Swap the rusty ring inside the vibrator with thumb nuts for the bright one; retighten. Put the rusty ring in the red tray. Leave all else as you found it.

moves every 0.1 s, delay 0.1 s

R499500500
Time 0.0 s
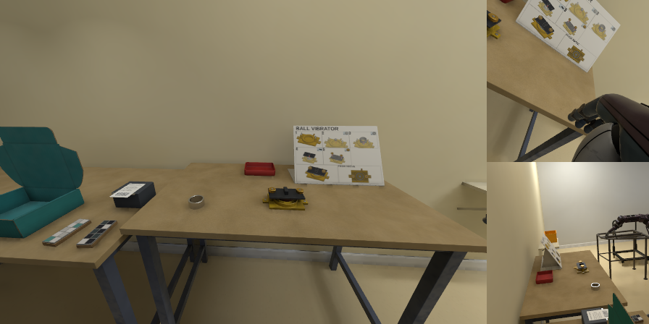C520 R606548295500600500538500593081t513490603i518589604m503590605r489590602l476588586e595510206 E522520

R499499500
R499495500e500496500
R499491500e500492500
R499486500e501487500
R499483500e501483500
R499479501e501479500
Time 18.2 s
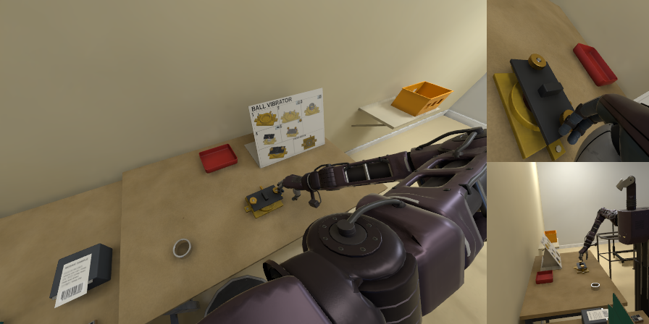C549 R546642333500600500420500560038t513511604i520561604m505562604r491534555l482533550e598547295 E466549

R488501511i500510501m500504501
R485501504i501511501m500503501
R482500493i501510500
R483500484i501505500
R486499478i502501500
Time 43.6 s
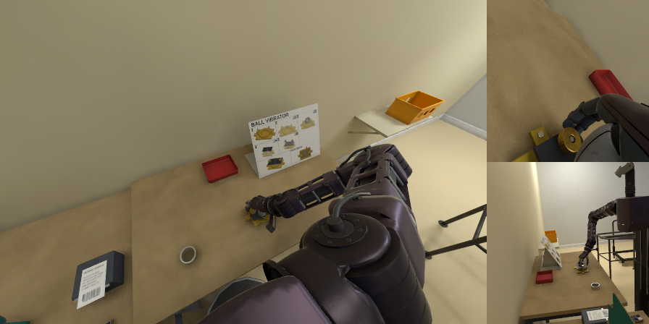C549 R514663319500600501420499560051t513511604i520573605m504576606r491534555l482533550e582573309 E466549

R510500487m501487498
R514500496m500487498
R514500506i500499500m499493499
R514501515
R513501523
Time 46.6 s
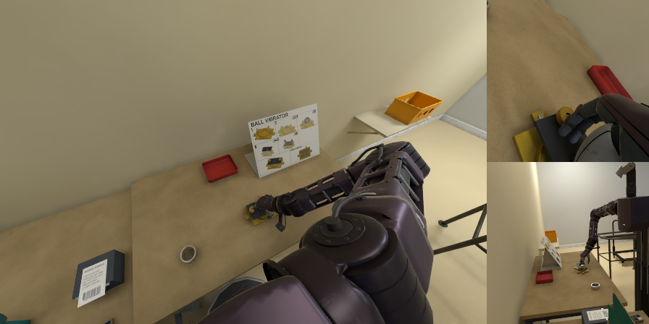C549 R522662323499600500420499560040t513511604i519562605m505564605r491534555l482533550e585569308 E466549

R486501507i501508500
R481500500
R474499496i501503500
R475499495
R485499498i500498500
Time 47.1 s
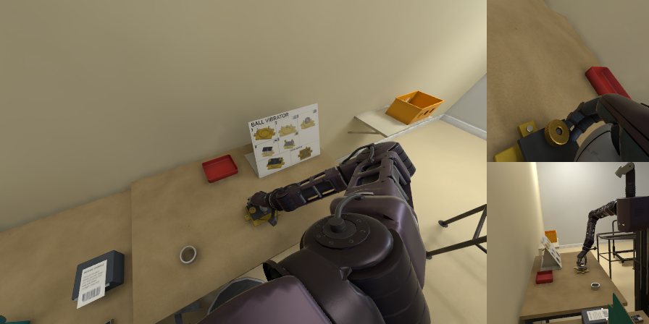C549 R513663325500600500420500560045t513511604i520571605m505568605r491534555l482533550e580573311 E466549

R495500499i500497500
hold
Rt500504500i500495500m500496500
R500499500i500495500
Rt500505500i500498500m500498499
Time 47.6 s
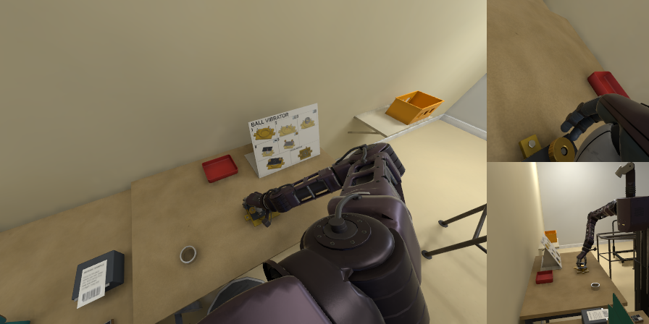C549 R511663324500600500420500560041t513513604i520566605m505566605r491534555l482533550e580574312 E466549

R499499500t500502500i500498500m500498500
Rt500504500i500498500m500497500
Rt500499500i499500500m500501500
Rt500505500i500497500m500498500l500500499
Rt500503500i500496500m500495500l500500501
Rt500504500m500495500l500500501
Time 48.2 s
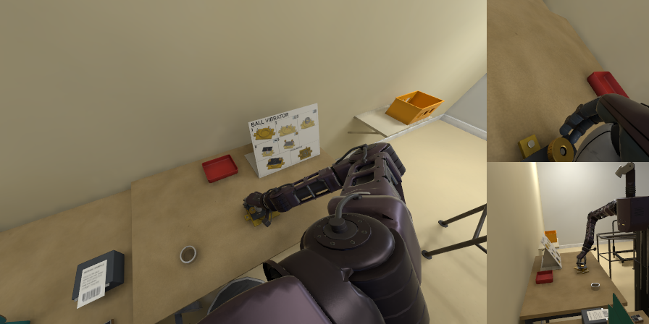C549 R511662324500600500420500560032t513518604i520563605m505563605r491534555l482533550e580573312 E466549

Rt500504500i500496500m500495500
Ri500496500m501495500
Rt500499500i500496500l500500499
Ri500496500m501500500
Ri500496500m500501500
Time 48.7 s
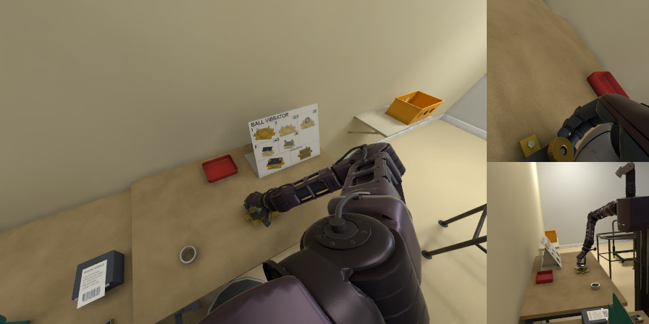C549 R511662324500600500420500560024t513520605i520557605m506556606r491534555l482533551e580573312 E466549

Rt500502500i499500500m499498500
Rt500508498i499498499m499495498
Rt501512498i499496499m500493498r500500498l501500498
Rt501509498m500495498
R499499499500497500500t501510498i500495499r500500498
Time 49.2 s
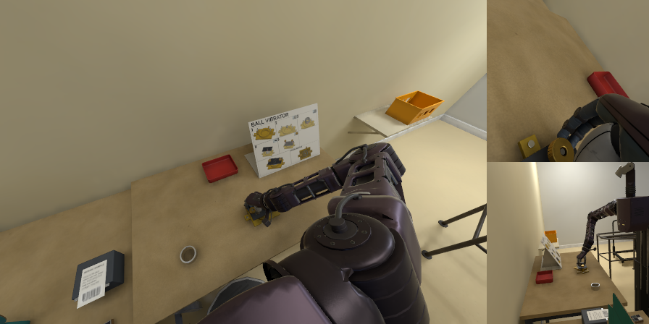C549 R511662324500600500420500560022t513521604i520556605m505555605r491534554l482533549e580573312 E466549

R499500499500483500500m500495498r500500498l501500498
R499500499500467499500r500500498e494485510
R499500499500459500500t501511497i499495498m500494498r500500498l500500498
R498500499500458500500t501513497i499494498m500493498r500500498l500500498
R499500499500460500500i499494498r500500498
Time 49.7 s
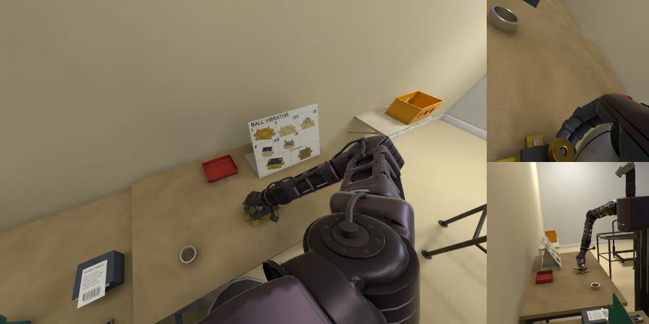C549 R511663324500600500402500520021t512521604i520555605m505555605r492534551l482533546e575567318 E466549

R499499500500463500500t502514497r500500498l500500498e465479525
R500499500500469499500t502514496r500501498l500501498
R501498499500481499500r500501498
R500497499
hold
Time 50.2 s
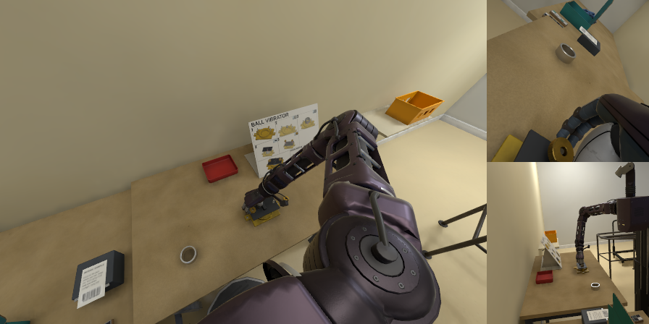C549 R511662324499600500405499470021t513521604i520555605m506555605r492535548l482534544e564560325 E466549

hold
R500499499
hold
hold
hold
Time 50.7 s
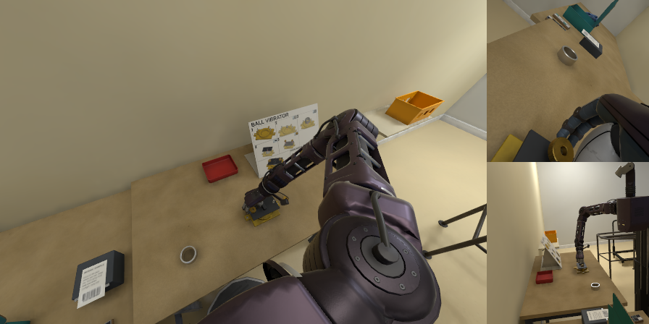C549 R511662324500600500405500470021t513522604i520555605m506555605r492535548l482534543e564560325 E466549

hold
Rm499492497r500501499l500501499
R500499498
hold
hold
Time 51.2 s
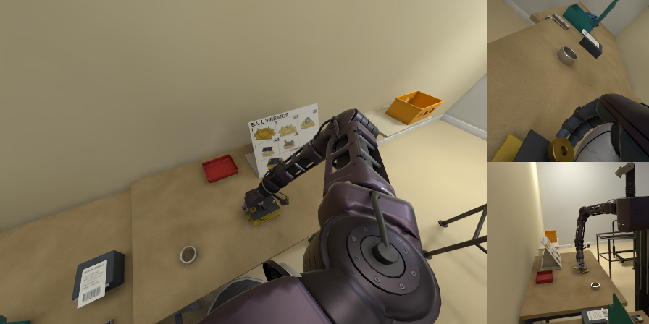C549 R511662324500600500404500470021t513522604i520555605m505555605r492536547l482535543e564560325 E466549

R499489497
R496481494
R491482487
R486490480500500499500
R483495477
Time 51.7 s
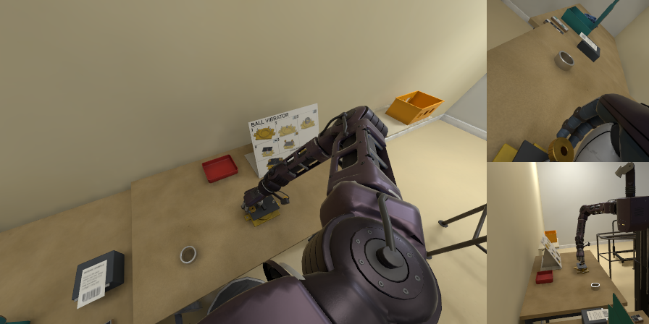C549 R509656321500600500404500471021t513522604i520555605m505555605r492536547l482535542e566557324 E466549

R483497478
R486502482
R489507484499500501500t500513497e496511501
R491509487e505521495
R492510489500500500500e510524492
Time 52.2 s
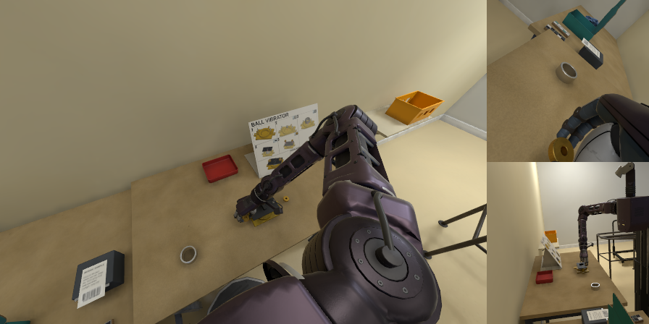C549 R503657312499600499405499470021t513521604i520555605m505555605r492536547l482535542e564561325 E466549

R493510490e508523492
R492510489e503520494
R492516490
R494527492
R496533494
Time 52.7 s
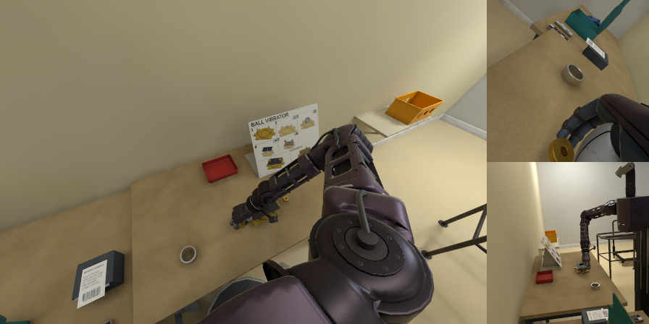C549 R499664308500600499405500470021t512521604i520555605m505555605r492536547l482535542e564573323 E466549

R498528497e495526493
R499519499501501500500t500508498i499497499m500496498e499517494
R500508499t500501500i500499500m500499500e501508496
Rt500498500i500502500m500502500e499501500
Rt500496500i500504500m500504500
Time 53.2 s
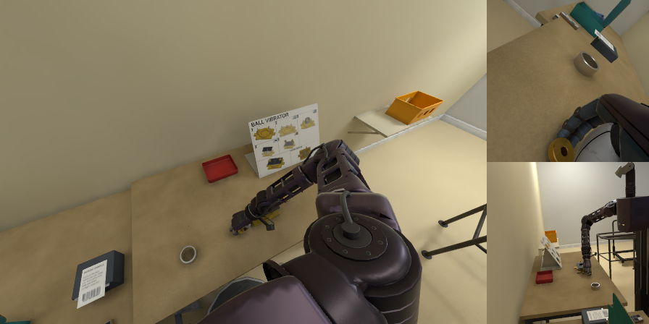C549 R498674307500600500404500471023t512520604i520556605m505555606r492536547l482535542e562580321 E466549

Rt500496500i500505500m500505500
Ri500503500
Rt500499500i500502500m500503500r500498502l500499503
Ri500501500r500498505l500499502
Rr500498505l500499505
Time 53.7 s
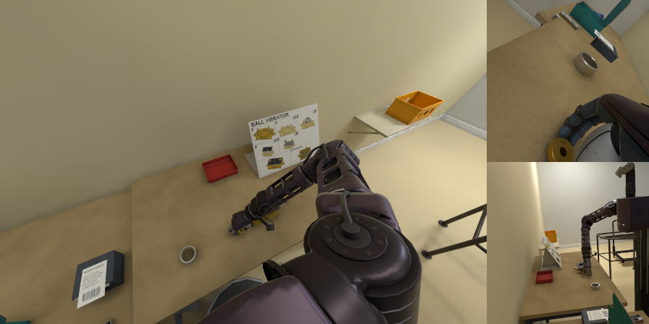C549 R498674307500600500404500471032t512516604i520560605m505561606r492535548l482534544e562580321 E466549

Ri500501500r500500503l500499503
Rr500500502
Rt501500500r500500502l500500501
Rl501500501
R499499499t500496500i500504500m500504500r500500502l501500501
R499490499500499500500l500500501e508496498
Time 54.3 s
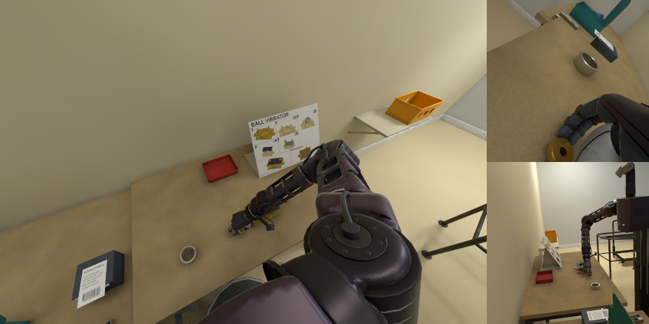C549 R498674307500600500404500471034t513516604i520562605m505562606r492533554l482533548e562580321 E466549

R500477499t500501500i500501500m500499499l500500502e515491496
R501463499500498500500t501507499i500497500m500495499l500500501
R502455500500496500500t500504500i500497500m500496500r500500501l500500501
R510458509500495500500t500504500i500499500m500499500
R521467519500495499500t500508499i499497500m500497499r500501499l500500499
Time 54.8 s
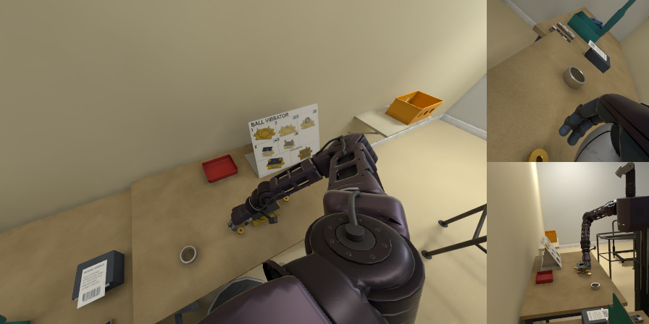C549 R499659308500600500406500467030t513518604i520562605m505560605r492533555l482533550e569573320 E466549

R531480528500496499500t500501500i500499500m500499500r500501500l501500500
R535491531499496500500t500498500m500500501
R536498532499496500500t500495501r500500501
R535500532500495500500
R530500528
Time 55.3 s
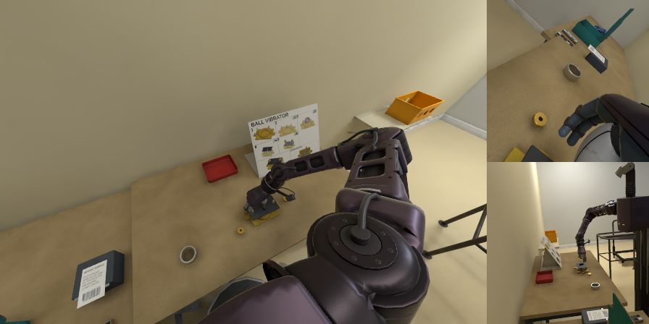C549 R517652324500600500409500459030t513518604i520561605m505560606r492534556l483533550e581564314 E466549

R524500523500498500500
R515500514500499500500
hold
hold
hold
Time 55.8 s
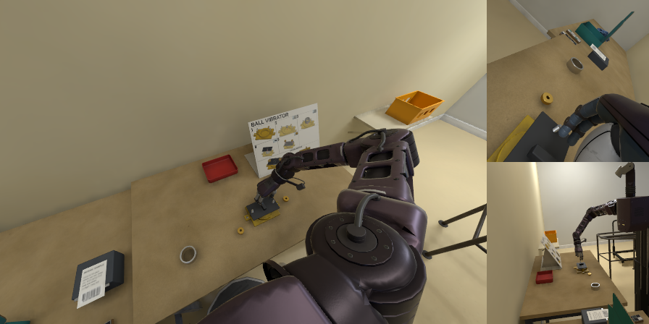C549 R524652330500600500409499458030t513518605i520561605m505560606r492534556l483533550e582564313 E466549

hold
hold
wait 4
R497512499t500504500i500496501m500496500
R496524498500499500500
R496530498i499500500m500498499
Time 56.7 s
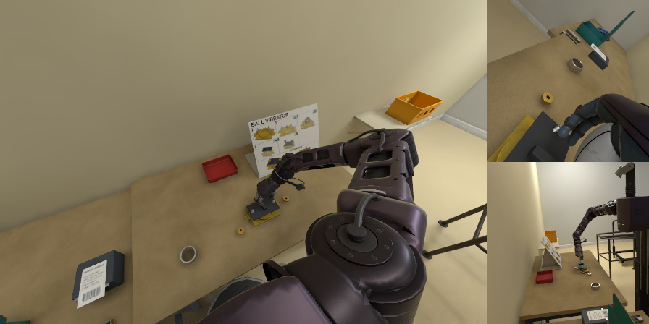C549 R524654330500600500409500458029t513518605i520560605m505560606r492534556l483533550e581564313 E466549

R498525499t500509498i499497499m500495498r500500499
R499515499t500501500i500499500m501500500r500499500
hold
R499500499m500502501
Rt500503500i500494500m500495500
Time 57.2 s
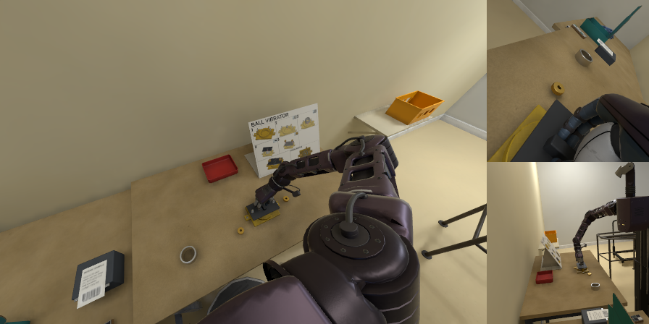C549 R523664330500600500410500457021t513523604i520557606m506556605r492533556l483533550e577570315 E466549

Rt500505500r500501500
Ri500493500m500495500
Rt500504500i500493500m500495500
Rt500499500i500498500m500495500
Rt500503499i500496499m500498499
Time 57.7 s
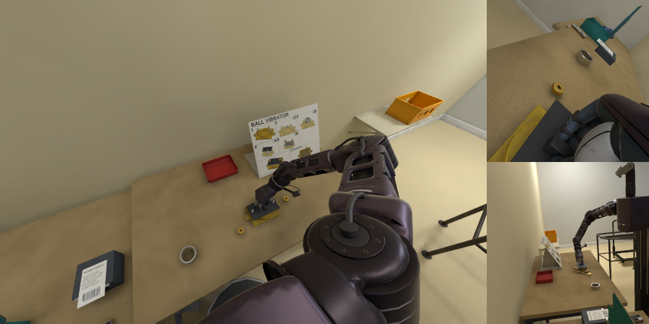C549 R523664330500600500410500457011t513526605i520550606m506550606r492534556l483533550e577570315 E466549

Rt501512496i499494497m499496497r500500498l500500499
Rt502519493i498491496m499494496l500500498
Rt502521492i498490496m499492496r500500497
Rt502519493l500500498
Ri498489496r500500498l500500498
Rr500500498
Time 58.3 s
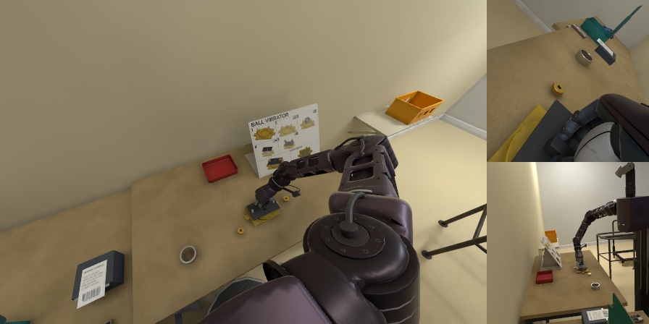C549 R523664330500600500410500457009t513528604i520549606m505550605r492534552l482533547e577570315 E466549

Rr500500498l500500498
hold
R499494499r499500498l500501498
R499484499
R502475492r500500498l500501498
R508472478
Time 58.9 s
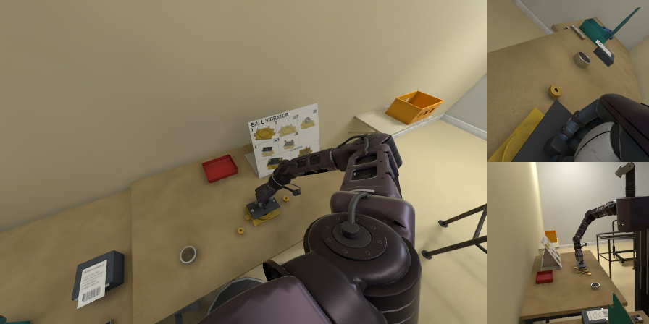C549 R523659329500600500410500457009t512528604i520549606m505549605r491534549l482534544e579567314 E466549

R514478462
R517488451r500501499l500501499
R518504449
R515521455
R511535468
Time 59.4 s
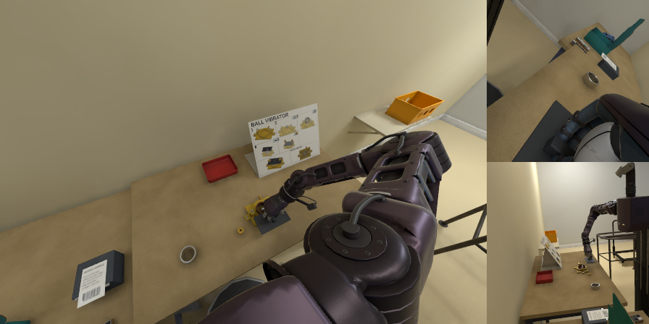C549 R530655310500600500410500457009t512528604i520549606m505550605r492535548l482535543e589561307 E466549

R504541485r499501499
R500538495
R499529499
R499517499t501510497i499495498m500496498
R499507499t501500500i500499500m500499500r501499500
